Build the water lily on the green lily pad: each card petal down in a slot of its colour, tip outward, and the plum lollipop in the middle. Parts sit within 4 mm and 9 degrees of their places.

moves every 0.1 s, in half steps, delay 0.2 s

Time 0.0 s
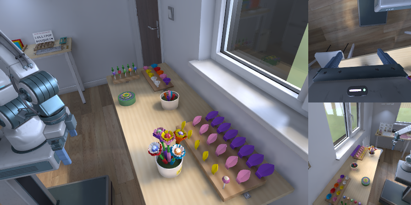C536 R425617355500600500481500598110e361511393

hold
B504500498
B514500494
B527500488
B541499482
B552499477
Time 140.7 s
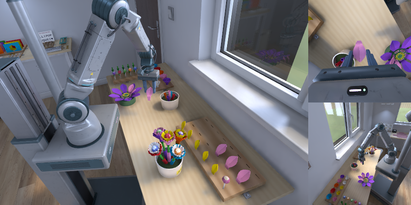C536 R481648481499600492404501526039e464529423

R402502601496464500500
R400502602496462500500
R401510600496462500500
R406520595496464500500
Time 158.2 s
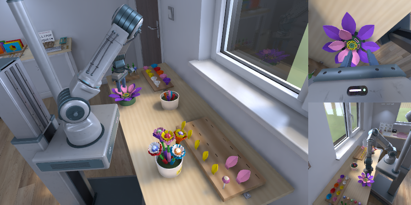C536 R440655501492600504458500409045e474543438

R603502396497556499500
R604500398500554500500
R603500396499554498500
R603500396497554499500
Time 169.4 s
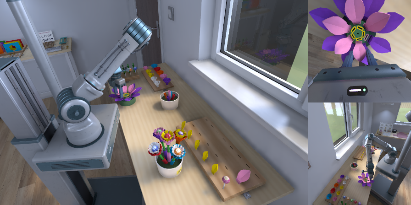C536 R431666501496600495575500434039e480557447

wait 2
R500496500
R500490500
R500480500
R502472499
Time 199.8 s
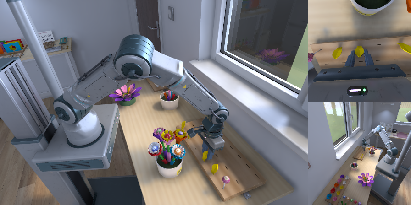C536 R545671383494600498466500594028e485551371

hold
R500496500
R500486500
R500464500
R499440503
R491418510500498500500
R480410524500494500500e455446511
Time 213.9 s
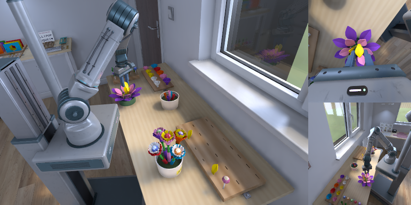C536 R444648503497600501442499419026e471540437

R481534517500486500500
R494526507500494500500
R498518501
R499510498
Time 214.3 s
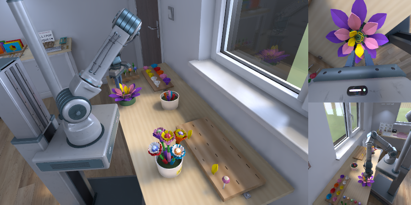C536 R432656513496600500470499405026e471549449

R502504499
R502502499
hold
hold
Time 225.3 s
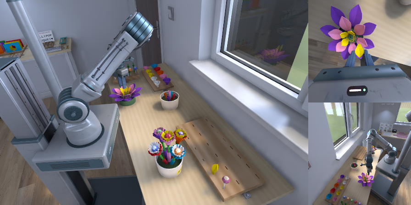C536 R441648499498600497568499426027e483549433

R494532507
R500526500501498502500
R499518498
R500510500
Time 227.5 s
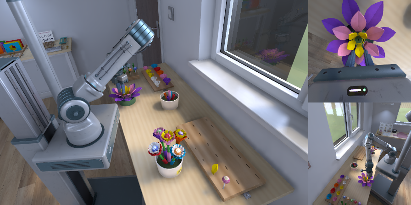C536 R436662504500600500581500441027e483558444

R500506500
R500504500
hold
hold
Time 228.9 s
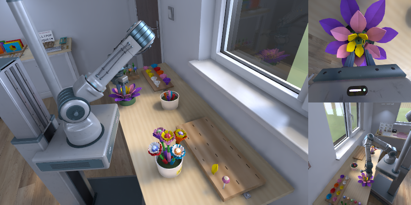C536 R436664505498600499581501441032e483559445

R502456499e500484480
R509458492498506501500
R521466482500516500500
R544478461500534500500
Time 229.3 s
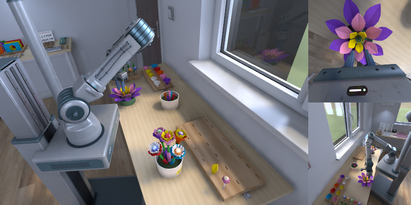C536 R436656505498600499580501441032e483557442

R571488437500556500500
R593496418500572500500
R604500407500582500500e503460387
R606500402498586501500
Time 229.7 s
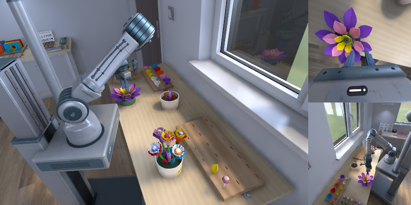C536 R445652497498600500565501424032e484550430

R604500398498586501500
R603500396500586500500
R601500395499588498500
R600500393499588498500
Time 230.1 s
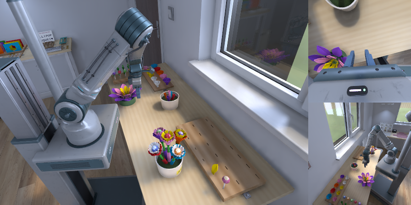C536 R469652475498600501502501400032e483541407

R598500394498586501500e468480422
R597500392498586501500e472488429
R595500391500586500500e471490438
R591498388499586498500e472490447
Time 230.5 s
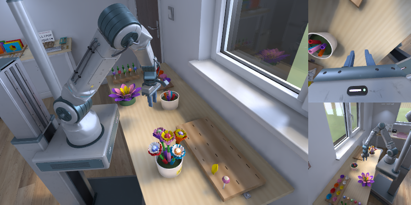C536 R490652453498600502443500418032e476535389

R590498387499586498500e478494455
R589500385500586500500
R589502383500586500500
R586500382498588501500
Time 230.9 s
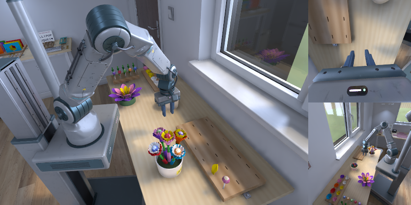C536 R509652430500600503405501468032e470534377

R583500381498588501500
R582500382500586500500
R580500378499586498500
R577504377499586498500e515528469
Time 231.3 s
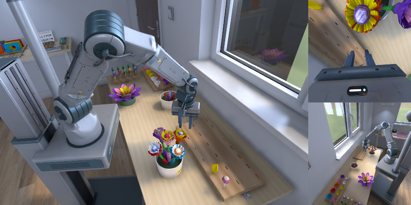C536 R527652405500600503405500530032e469535370

R576510378499584498500
R567522384500578500500
R556532404498566501500
R540540432498548501500
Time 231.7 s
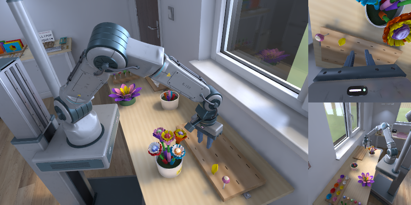C536 R541653383502600502434500575032e472541363

R524540461499526498500
R512534482499512498500
R504526494
R502516499
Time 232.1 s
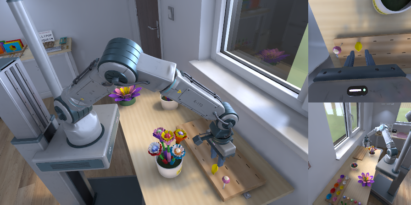C536 R550661367503600502466499594032e478549360

R499510503
hold
hold
hold
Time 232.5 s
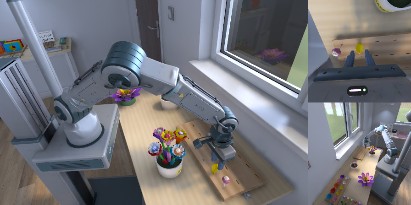C536 R551665366503600501467500594032e480551360

hold
R500502500
R500506500
R500514500
R500522500
R500524500
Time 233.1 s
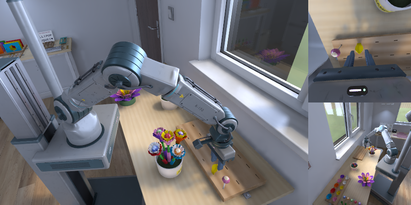C536 R551665366503600501467500594032e480552360

R500520500
R500514500
R500508500
hold
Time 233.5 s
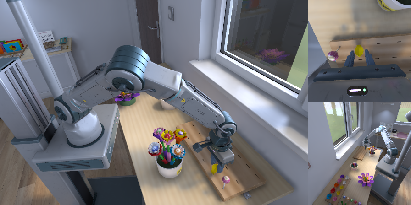C536 R551670366503600501467500594032e482554360

hold
R500500500500500500495
hold
hold
hold
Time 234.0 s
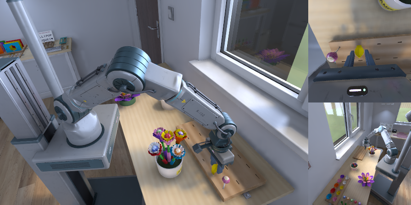C536 R551671366503600501467500594028e482555360

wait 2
R498494501
R500486500
R500466500
R499444503
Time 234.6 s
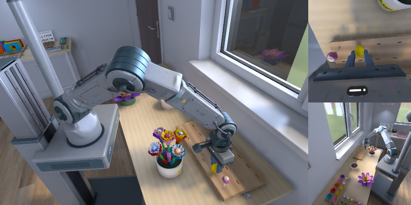C536 R551670366503600501467500594027e482554360

R494420511500502500500e466456506
R487410525500506500500
R473420553500514500500
R459442586500520500500
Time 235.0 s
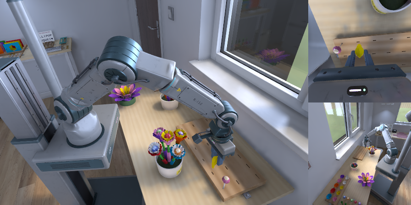C536 R550657368503600501467500595027e478548361

R443468610500524500500
R434488620500528500500
R430498624501530502500
R428498625501532502500
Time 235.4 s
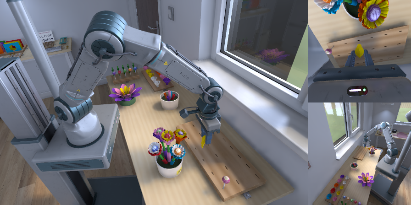C536 R540647386503600500482500598027e470536371

R424498622500532500500e473468568
R422500621500530500500
R421500619500530500500
R421500619502530499500
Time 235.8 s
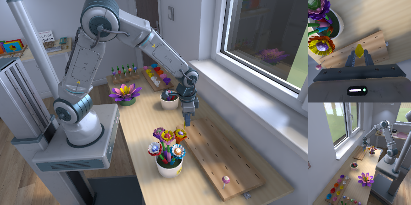C536 R527647409503600500502500600027e465528386

R418500616503530501500
R416500613501532502500
R414500614500532500500
R412500614500530500500
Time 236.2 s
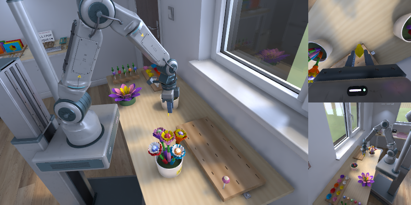C536 R508647436503600499525500597027e459523401

R409500612501530502500
R409500607501532502500
R407500606500532500500
R403500608500530500500e478504555
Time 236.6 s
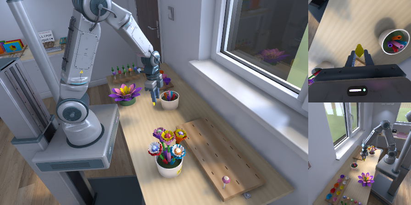C536 R489647460503600498546500589027e453521414

R400500607500530500500e481508556
R401502604500530500500
R400506600502530499500
R402516595503530501500
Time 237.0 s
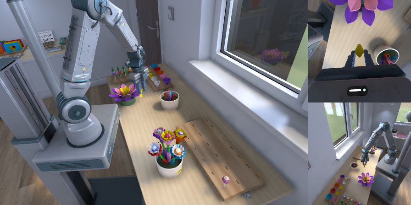C536 R472647479502600497562501578027e448522427

R414528579501526502500
R433538562500520500500
R458538538500512500500
R476534521502506499500
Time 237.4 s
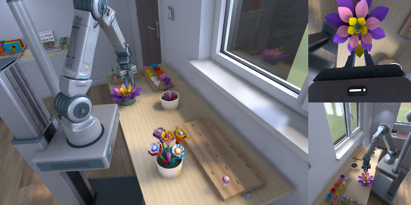C536 R450651500501600497578501563027e443526441

R492528506
R498520501
R502512499
hold
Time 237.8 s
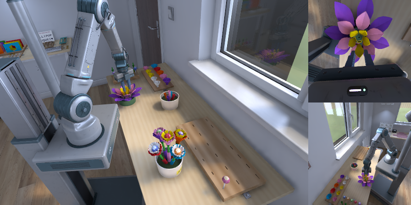C536 R445658504502600497581500559027e442530450

hold
hold
hold
R498500501501502502500
R499502503503502503500
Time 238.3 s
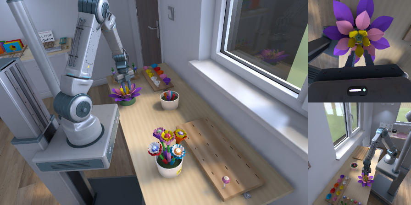C536 R445659504502600497580500559027e442531451

R499504503505502502500
R497504503504502500500
R497504503
R499504503
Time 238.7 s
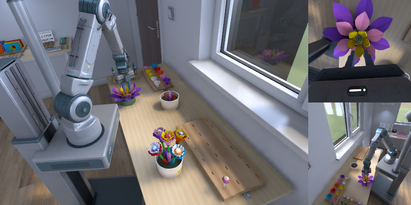C536 R445659504500600500581500558027e443531450

R500506500
R500508500
R498510501
R498510501
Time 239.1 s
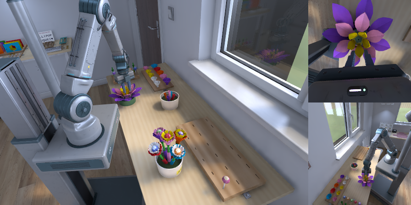C536 R445660505501600500582499558027e443532451

R498512501
R500512500497500499500
R500512500
R500508500
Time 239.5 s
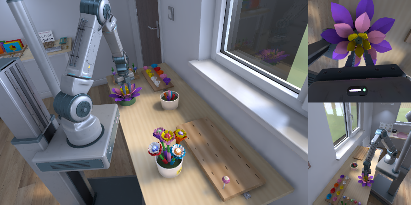C536 R445663505501600500581499558027e443533453

hold
hold
hold
R500500500500500500505
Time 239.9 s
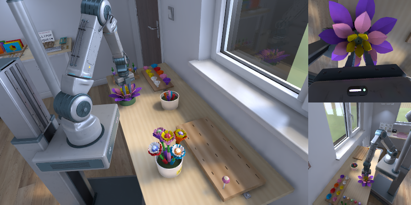C536 R445664505501600499581500558027e443534454

hold
hold
hold
hold
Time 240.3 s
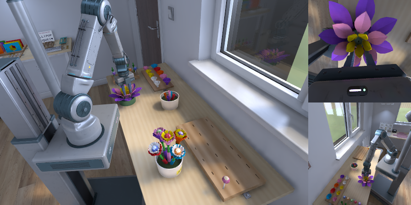C536 R445664505501600499581500558032e443534454

R499498498
R499492498
R500484500
R500474500
R500468500
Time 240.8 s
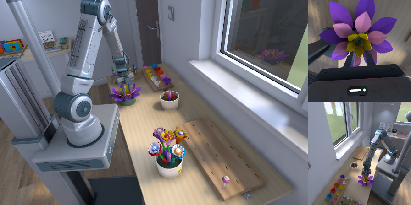C536 R444663505501600499581500558032e443533454

R502468499
R507472495
R521482484
R545490467
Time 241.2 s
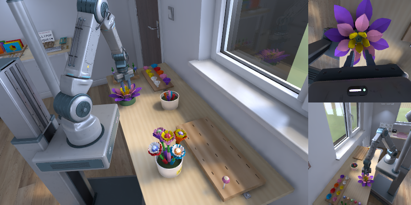C536 R445657505501600499581499558032e442530450

R570494446e534488459
R593496427
R605498415
R607498410
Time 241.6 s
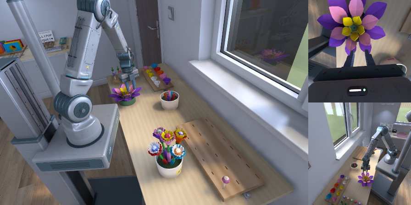C536 R453655499501600499581499558032e445528444

R603498405
R602496403500500500500
R599496402
R596496399
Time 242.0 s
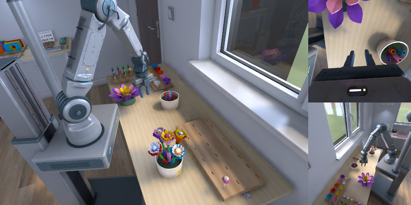C536 R475655480501600499581500558032e453526432

R592498397500500500500
R590498396e534506433
R586498393e534508433
R583498390500498500500e529508435
